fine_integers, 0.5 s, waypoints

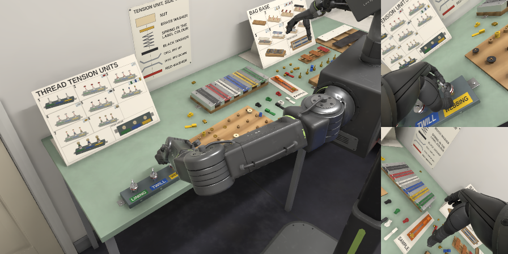R 442 -358 291, 0 0 -100, 100 0 0, 81, tips 13 -10 103, 18 89 104, 3 90 105, -11 90 102, -24 88 86. L 490 346 46, -2 -15 -99, -99 13 0, 10, tips 14 -23 91, 15 -54 92, 6 -37 56, -8 -34 50, -18 -34 45. Base. Camera -157 873 933, 54 -53 -65, -72 -69 -4
44155,-35799,29112,-22196,-22197,3,8060,1255,-1037,10329,1775,8900,10427,331,8963,10528,-1054,8991,10218,-2367,8785,8576,49001,34595,4573,19969,-22735,1480,1018,1403,-2259,9089,1492,-5385,9191,574,-3689,5582,-806,-3420,5016,-1823,-3400,4502,0,0,0

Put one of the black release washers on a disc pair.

44157,-35785,29113,-22187,-22188,4,8060,1252,-1034,10329,1776,8898,10428,330,8961,10529,-1056,8989,10218,-2368,8783,8577,48998,34604,4565,19971,-22734,1474,1816,1353,-1853,9139,1392,-6024,9186,574,-3687,6049,-806,-3420,5316,-1829,-3399,4755,9,0,2
